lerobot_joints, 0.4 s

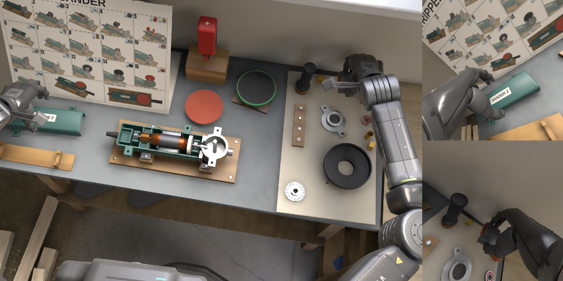R joints 83 45 -78 62 68 -48 19, 695 -350 81, 11 0 -99, 99 5 11, 47, tips 15 16 124, 24 77 125, 6 77 125, -10 42 56, -22 41 51. L joints 94 79 -100 107 64 -50 40, 491 410 63, -1 0 -100, -100 -4 1, 76, tips 15 -1 125, 24 -92 126, 7 -92 126, -10 -40 66, -21 -39 59. Torso joints 257. Base. Camera 72 -94 1143, 36 5 -93, 16 -99 0
{"right_j1.pos": 82.7, "right_j2.pos": 44.5, "right_j3.pos": -78.0, "right_j4.pos": 62.0, "right_j5.pos": 68.1, "right_j6.pos": -48.1, "right_j7.pos": 18.8, "right_grip.pos": 49, "right_thumb_x.pos": 15.2, "right_thumb_y.pos": 15.6, "right_thumb_z.pos": 124.3, "right_index_x.pos": 23.7, "right_index_y.pos": 77.2, "right_index_z.pos": 125.3, "right_middle_x.pos": 6.3, "right_middle_y.pos": 77.4, "right_middle_z.pos": 125.1, "right_ring_x.pos": -9.9, "right_ring_y.pos": 42.1, "right_ring_z.pos": 56.0, "right_little_x.pos": -21.7, "right_little_y.pos": 41.3, "right_little_z.pos": 51.1, "left_j1.pos": 93.9, "left_j2.pos": 79.1, "left_j3.pos": -99.7, "left_j4.pos": 106.6, "left_j5.pos": 63.9, "left_j6.pos": -50.1, "left_j7.pos": 40.2, "left_grip.pos": 79, "left_thumb_x.pos": 15.0, "left_thumb_y.pos": -0.9, "left_thumb_z.pos": 124.5, "left_index_x.pos": 24.1, "left_index_y.pos": -91.9, "left_index_z.pos": 126.0, "left_middle_x.pos": 6.7, "left_middle_y.pos": -92.4, "left_middle_z.pos": 125.6, "left_ring_x.pos": -9.6, "left_ring_y.pos": -40.3, "left_ring_z.pos": 65.6, "left_little_x.pos": -21.5, "left_little_y.pos": -38.9, "left_little_z.pos": 59.2, "t1.pos": 256.6, "forward.pos": 0.0, "left.pos": 0.0, "turn_left.pos": 0.0}

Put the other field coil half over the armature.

{"right_j1.pos": 89.2, "right_j2.pos": 46.1, "right_j3.pos": -78.1, "right_j4.pos": 74.4, "right_j5.pos": 64.6, "right_j6.pos": -59.0, "right_j7.pos": 29.5, "right_grip.pos": 34, "right_thumb_x.pos": 17.0, "right_thumb_y.pos": 38.4, "right_thumb_z.pos": 119.4, "right_index_x.pos": 22.7, "right_index_y.pos": 65.6, "right_index_z.pos": 123.6, "right_middle_x.pos": 5.5, "right_middle_y.pos": 65.9, "right_middle_z.pos": 122.4, "right_ring_x.pos": -10.4, "right_ring_y.pos": 41.6, "right_ring_z.pos": 56.6, "right_little_x.pos": -21.0, "right_little_y.pos": 40.6, "right_little_z.pos": 51.7, "left_j1.pos": 93.8, "left_j2.pos": 79.0, "left_j3.pos": -99.8, "left_j4.pos": 106.5, "left_j5.pos": 63.8, "left_j6.pos": -49.9, "left_j7.pos": 40.3, "left_grip.pos": 80, "left_thumb_x.pos": 15.1, "left_thumb_y.pos": -1.0, "left_thumb_z.pos": 124.6, "left_index_x.pos": 24.0, "left_index_y.pos": -92.1, "left_index_z.pos": 125.9, "left_middle_x.pos": 6.7, "left_middle_y.pos": -92.5, "left_middle_z.pos": 125.6, "left_ring_x.pos": -9.7, "left_ring_y.pos": -40.3, "left_ring_z.pos": 65.0, "left_little_x.pos": -21.3, "left_little_y.pos": -38.9, "left_little_z.pos": 59.3, "t1.pos": 257.6, "forward.pos": -0.1, "left.pos": 0.1, "turn_left.pos": 0.0}
